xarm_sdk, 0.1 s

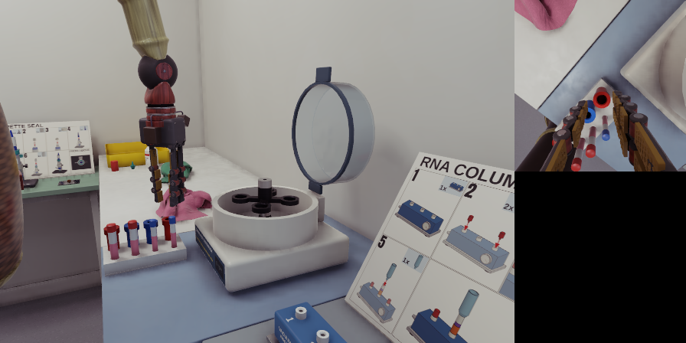R 479 -20 957, 1 1 -100, 49 -87 0, 38. Base. Camera 150 -755 1204, 61 75 -24, 77 -64 -1
arm.set_servo_cartesian([478.9, -20.1, 957.3, -179.8, -0.5, 29.3])
arm.set_gripper_position(245)
base.move(0.0, 0.0, 0.0)

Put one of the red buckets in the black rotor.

arm.set_servo_cartesian([479.8, -20.3, 957.2, -179.8, -0.5, 29.3])
base.move(0.0, -0.1, 0.0)
